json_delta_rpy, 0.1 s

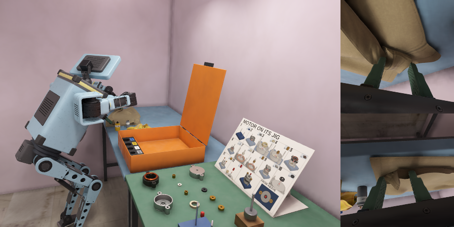R 341 70 33, 69 -4 -72, 5 100 0, 44. L 600 381 39, 56 3 -83, -4 100 0, 43. Base. Camera -454 -1606 642, 62 73 -28, 77 -64 5

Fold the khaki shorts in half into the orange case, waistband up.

{"right": {"position": {"x": -0.3, "y": 0.1, "z": 0.3}, "grip": 0.43}, "left": {"position": {"x": -1.5, "y": -0.1, "z": 7.4}, "grip": 0.42}}
